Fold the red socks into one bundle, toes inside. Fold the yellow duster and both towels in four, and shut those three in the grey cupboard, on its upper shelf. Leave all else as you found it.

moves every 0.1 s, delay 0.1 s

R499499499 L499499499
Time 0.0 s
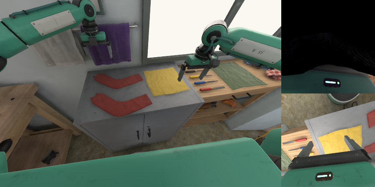C550 R566585346500600501401501487110e644545297 L439574381500600500599500514110e384532307 E493550

E507490
E525465
E549432
E571402
E581388
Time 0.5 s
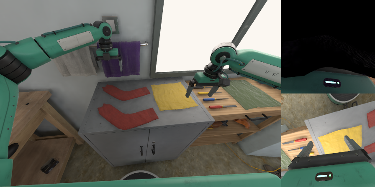C540 R580588335500600501400500500110e651548277 L458578386500600500600500501110e395535319 E500540

E578392
E561415
hold
hold
hold
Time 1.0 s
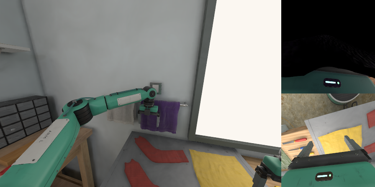C513 R611599301501600500406500533110e659559222 L513588389499600500595500468110e431546347 E519513

R499499499
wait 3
E505501
E523510
E553524
E587540
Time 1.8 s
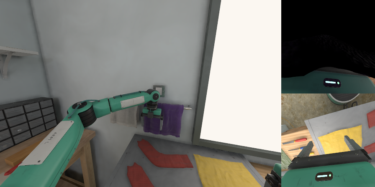C513 R614599297501600500407500536110e658559216 L519588389499600500594500465110e435546350 E521513

E615553
E630559
E628559
E610551
E578536
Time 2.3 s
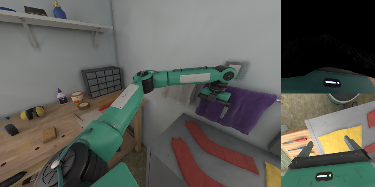C528 R633593224501600500441500581110e627553133 L604582353499600500559500419110e512540365 E554528

hold
hold
hold
hold
hold
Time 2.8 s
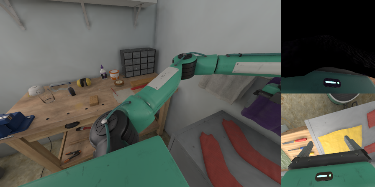C535 R627590189501600500465500594110e597550103 L633580321499600500536500407110e549537358 E570535

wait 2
E497500
E483500
E461500
E434500
E408500
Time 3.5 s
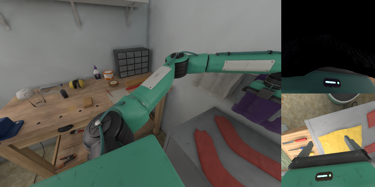C535 R630590201501600500457500590110e608550112 L624580333499600500544500410110e537537362 E564535

E383500
E362500
E345500
E334500
E326500
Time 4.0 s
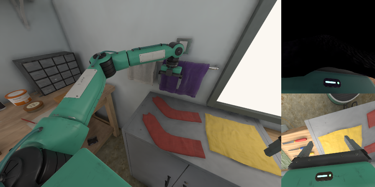C535 R618590290501600500409500542110e657550207 L529580388499600500591500459110e443537355 E525535

E324500
E327500
E336500
E349500
E367500
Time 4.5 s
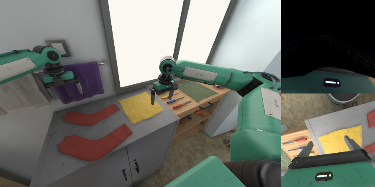C535 R520590360500600501412500452110e610550342 L389580347500600499587500549110e365537258 E471535

E389500
E414500
E442500
hold
hold
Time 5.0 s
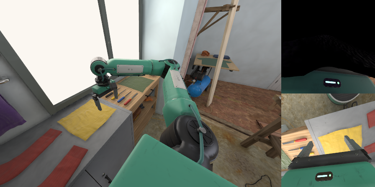C535 R452590352500600501448500415110e539550382 L344580276500600499552500586110e368537187 E442535

hold
hold
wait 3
E504501
E523504
E553509
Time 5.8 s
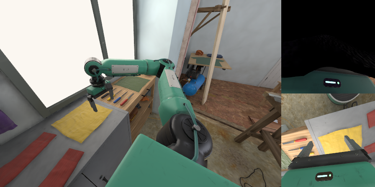C535 R450590351500600501449500414110e536550383 L344580273500600499550500587110e369537184 E441535

E587515
E616520
E635523
E641523
E632522
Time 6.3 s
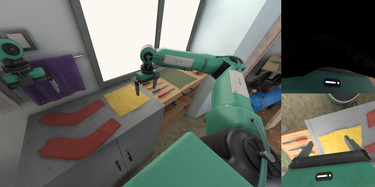C540 R519588361500600501413500451110e609548344 L388578347500600499587500549110e364535258 E471540

E611518
E580513
hold
hold
hold
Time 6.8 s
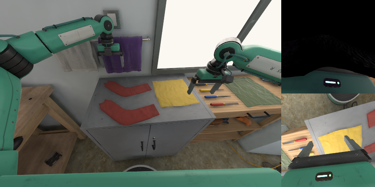C545 R579586337500600501400500498110e651546279 L457576386500600500600500502110e394533319 E499545

hold
hold
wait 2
R486499498500498500494 L496501488500504500494
R472500497500496500482 L492504477500508500482
R458502495500494500500 L487508468500511499500
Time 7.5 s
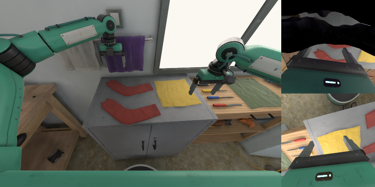C545 R576587336500600501400500498094e650546279 L458576384499600500600501497094e393534320 E500545

R451504495500493500488 L486512463500514499488
R449507495500492500500e474493537 L486515462500516500500e472508484
R451511495500492500489e472493535 L488518464500516500489e475508485
R454513495500492500500 L490520465500516500500e478510486
R456515495500492501488 L491522467500515500488
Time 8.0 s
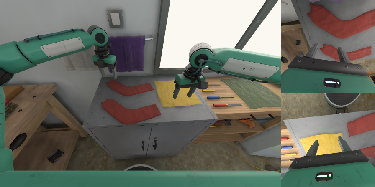C545 R551591334501600501401501484069e638543297 L452585365500600500595500470069e378538311 E500545

R457516495500492501500 L492525470499515500500
R460517496500492500490 L493527472499515500490
R462520496500493500500 L495527474500514500500
R464522496500495501495e469509524 L496529476500511500496
R469525496e472509520 L497530480
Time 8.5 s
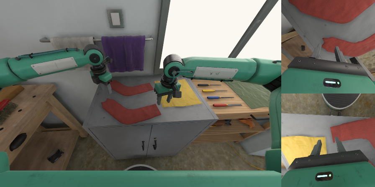C545 R529601332501600500405501470042e622545313 L448599350500600501584500445043e369545304 E500545

R474526497 L499530483500502500497
R481523498 L500525488
R487517498 L500518492
R494509498 L500509495
R499502499500500500497
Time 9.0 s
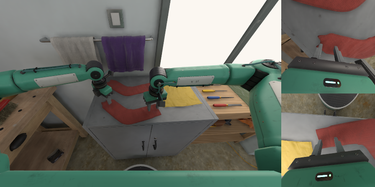C545 R518613331500600500405500469042e610550321 L447613343500600500582501442040e365552302 E500545

hold
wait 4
L501499499
R501498498 L501498498
hold
R501499498
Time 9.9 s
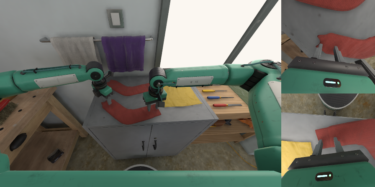C545 R518613331500600500405500469039e610551322 L447613343500600500582500443040e365552302 E500545

hold
hold
R501506499 L502507499
R501513499 L503513499e502504503
R500513499 L502513499e501503502
R500508499 L501508499500500500500
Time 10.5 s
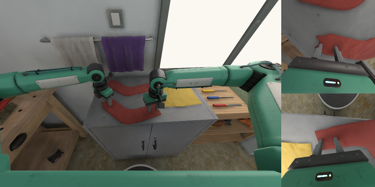C545 R518616331500600500405500469039e610552322 L448616343500600500582500443040e365553302 E500545

hold
R500505499 L501501499
hold
hold
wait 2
R499503498500500501494 L501501498500500500493
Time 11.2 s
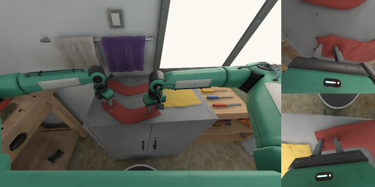C545 R518617331501600500405501469039e609553322 L448618343500600500582500443040e366554303 E500545

R497502498 L503502498
R496502498500499500494 L503502497500500500494
R496502498 L503502496
R497502498499500501493 L503502496500500500493
R497502497 L504502496
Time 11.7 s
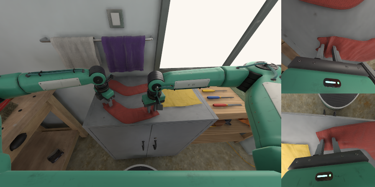C545 R516617331501600501405501469021e608553323 L449618342500600501582500443021e366554303 E500545

R497502497500500500493 L504502497499500500494
R496502497 L504502497
R496502498500500500495 L503502497500500500495
R496502498 L503502496
R498502498500500501497 L502502497500500500497
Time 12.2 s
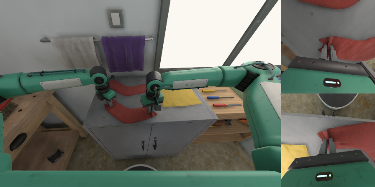C545 R514617330501600500405501469008e606553324 L451618341500600500582500443009e367554304 E500545

R499502498 L502502497
R499502499500500500497 L501502498500500500497
hold
R500502499
hold
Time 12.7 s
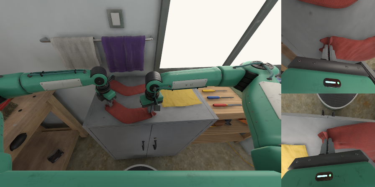C545 R514617330500600501405501469003e606553324 L452618341500600501582500443004e367554304 E500545

hold
R500497500 L500497500
R500491502 L500491502
R500484505 L500484505
R500480506 L500479505
R500486503 L500485503
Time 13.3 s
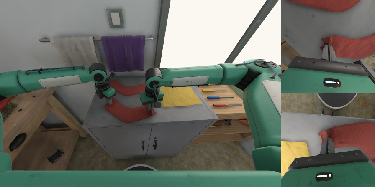C545 R514611332500600500405500469003e606550323 L451612343500600500582500443004e367552304 E500545

R500495500
hold
hold
hold
R500498500 L500499499
R500494505 L499495505
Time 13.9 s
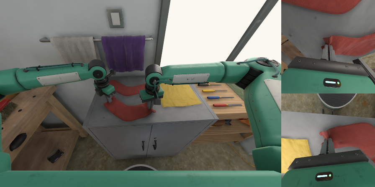C545 R514610332500600500405500469003e606549323 L451611343500600500582500443004e367551304 E500545

R499490512 L498489512
R498486519e496492501 L498485518e506492505
R498484524e494491502 L497484523e508491506
R498486527e492496503 L497486526
R497491528e493497503 L497490527
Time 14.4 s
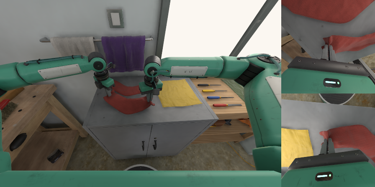C545 R512604342500600500405500469003e604546324 L450605353500600500582500443004e369548305 E500545

R497496528 L497495528
R497498529 L497498528
R497500530 L497500529
R497501531 L497501530
R497501531 L497501530
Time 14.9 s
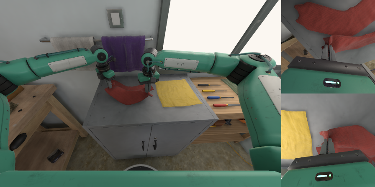C545 R510602358500600500405500469003e598546326 L448603368501600500582499443004e374548310 E500545

R497502530 L498501530e516500512
R497503529 L498503528
R497505528 L498505527
R498511528 L497511527
R498517526 L497517526
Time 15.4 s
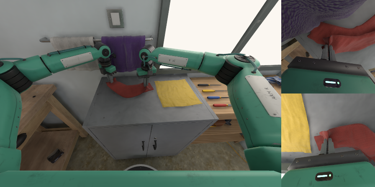C545 R508605374500600499405500469003e590548329 L446606385501600500582499443004e382549316 E500545

R498520520 L499520520
R499520512 L500519512
R500516505 L500515505
R500511500 L500511500
R500505499 L501505498
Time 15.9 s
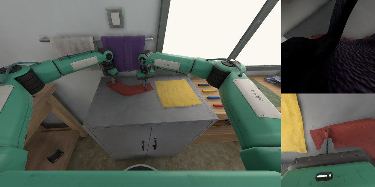C545 R507615383500600500405500469003e585554331 L445616393500600500582500443004e387555319 E500545

hold
R501500498
hold
hold
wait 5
R504499500500500500515 L498499501500500500515
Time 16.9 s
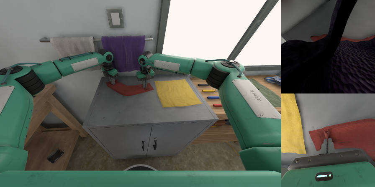C545 R507616383500600500405500469003e585555331 L445617392500600500582500443004e387556319 E500545

R507499501500500500529 L495499503500500500528e504499503
R508500502 L493500504e504499503
R508500502500500500514 L494500504500500501515
R509500501 L494499503
R508499502 L495498503
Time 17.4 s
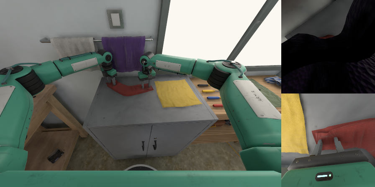C545 R510616384500600500405500469046e587555331 L443618394500600500582500443047e388556320 E500545

R505500501 L497499502
L499499500
hold
hold
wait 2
R502493499 L501501499
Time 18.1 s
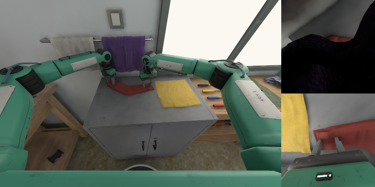C545 R512616384500600500405500469046e588555330 L441618396500600500582500443047e388556320 E500545

R503486499501500500497 L501503499500500500491
R506482499 L502503498
R511483498 L503502497500500500490
R519485498 L504502496500500500493
R526488498500500500497 L505502496500500500490
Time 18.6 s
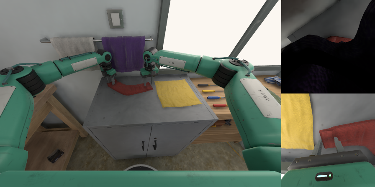C545 R515610384500600501405501469043e591552329 L441618395500600500582500443036e388556320 E500545

R529490497 L505502496
R529493497 L504502496500500500490
R528495497 L504502496
R526497497499500500496 L503502496500500500494
R526498497 L504502496
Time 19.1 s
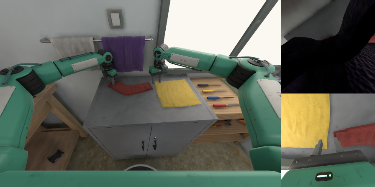C545 R530606383500600501405500469040e602550325 L443618394500600500582500443016e387556320 E500545

R526499497e517498491 L504502496500500501495
R525499497 L503502496500500501495
R522498498 L502502497500500500500
R517498498
R511499498500500500497
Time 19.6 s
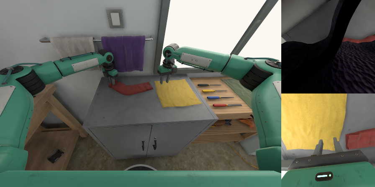C545 R543605382500600500405500469036e612549320 L445618393500600500582500443006e387556320 E500545

R506499499
R502499499
hold
hold
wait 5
R499499499
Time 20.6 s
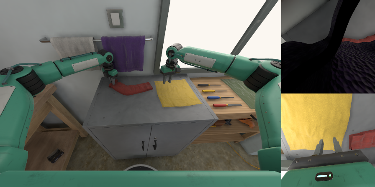C545 R546605382500600500405500469033e614550319 L445618393500600500582500443006e387556320 E500545

hold
hold
hold
L503494497502500503500
L505487496504500506500
L509481494507499509500e508481503
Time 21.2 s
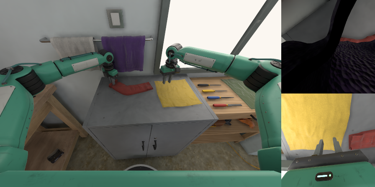C545 R546605382500600500405500469033e614550318 L445617392499600501582502443006e388555320 E500545

L511478493508499512500e511480504
L513480491509499513500e516482507
L514484491509498514500
L515490491509497514500
L516494491509497514500
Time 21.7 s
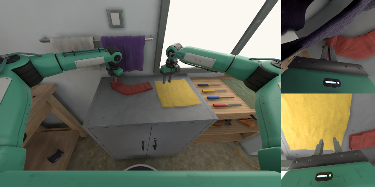C545 R546604382500600500405500469033e614549319 L451607389477596515580528446006e393545322 E500545

L517498490509498514500
L518500489509498514500
L519503488509498514500
L519504489509498514500
L518507489508498513500
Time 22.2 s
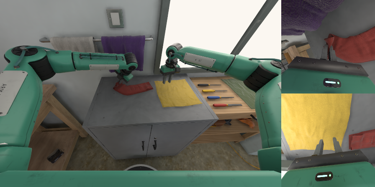C545 R546605382500600500405500469033e614549319 L461607384452583529571556457006e407541327 E500545

L515510490507497512500
L512510493505498509500e530505507
L509508495504499506500
R499499499 L504504496502499503500
hold
